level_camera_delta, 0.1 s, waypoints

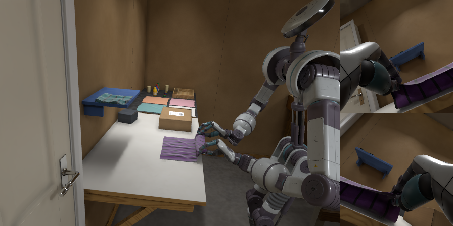R 243 605 1443, -93 37 -5, -38 -93 3, 0, tips 20 48 153, 30 59 154, 5 61 155. L 227 605 1192, -91 36 18, 37 93 -2, 0, tips 18 -53 153, 28 -65 155, 4 -64 156. Base. Camera 1509, 2 32 95, 100 -7 0

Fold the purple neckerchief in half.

R495494501500500493500t505531487i498482492m501490495 L495495500499500492500t508470487i500519491m502513493 B500501500
